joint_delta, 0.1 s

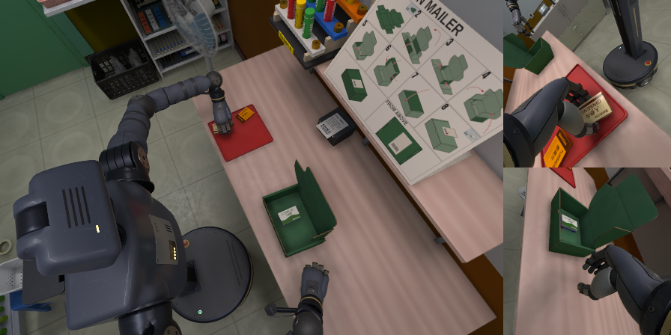R joints 17 50 -22 119 65 -66 -28, 470 -211 968, 18 -2 -98, 47 88 7, 29, tips 14 25 125, 21 69 125, 4 69 126, -13 70 122, -27 73 109. L joints 2 65 -7 71 102 -92 -115, 355 515 869, 0 0 -100, 11 99 0, 50, tips 15 -9 124, 21 -74 126, 4 -75 126, -12 -73 122, -28 -56 109. Torso joints 777. Base. Camera 353 -186 1926, 6 40 -91, 95 -31 -7

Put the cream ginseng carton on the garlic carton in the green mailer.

R501499499500499499501501t500500500i500500500m500500500r500500500l500500500 L497502502504500501502484t500491500i500503499m500502499r500500500l500486500 B500500500
